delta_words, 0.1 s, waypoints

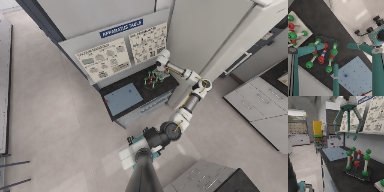R 157 840 628, -1 100 0, -65 0 -76, 74, tips 0 -43 199, 38 22 199, -38 22 199. Base. Camera 1106, 0 90 44, 100 0 0

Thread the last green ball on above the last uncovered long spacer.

R right 2 up 1 near 1 tipaway 0 close 1t500500500i500500500m500500500 B500500500
